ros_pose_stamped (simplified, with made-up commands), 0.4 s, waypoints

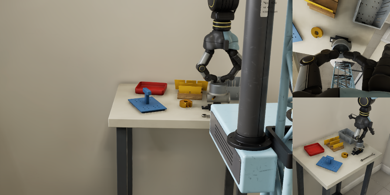R 631 106 960, -1 0 -100, 6 -100 0, 10, tips 0 -18 158, 30 125 157, 0 16 160, -30 125 157. Camera -935 483 1426, 95 -8 -31, -8 -100 1
pose: {position: {x: 0.6310, y: 0.1058, z: 0.9595}, orientation: {x: -1.000, y: -0.031, z: 0.003, w: 0.000}}
gripper: {position: 0.0102}
thumb: {thumb_x: 0.0000, thumb_y: -0.0178, thumb_z: 0.1584}
index: {index_x: 0.0303, index_y: 0.1245, index_z: 0.1570}
middle: {middle_x: 0.0000, middle_y: 0.0157, middle_z: 0.1603}
ring: {ring_x: -0.0303, ring_y: 0.1249, ring_z: 0.1568}

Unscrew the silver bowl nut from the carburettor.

pose: {position: {x: 0.6297, y: 0.1053, z: 0.9585}, orientation: {x: -0.935, y: 0.354, z: 0.000, w: -0.001}}
gripper: {position: 0.0105}
thumb: {thumb_x: 0.0000, thumb_y: -0.0177, thumb_z: 0.1585}
index: {index_x: 0.0303, index_y: 0.1244, index_z: 0.1571}
middle: {middle_x: 0.0000, middle_y: 0.0158, middle_z: 0.1602}
ring: {ring_x: -0.0303, ring_y: 0.1250, ring_z: 0.1571}
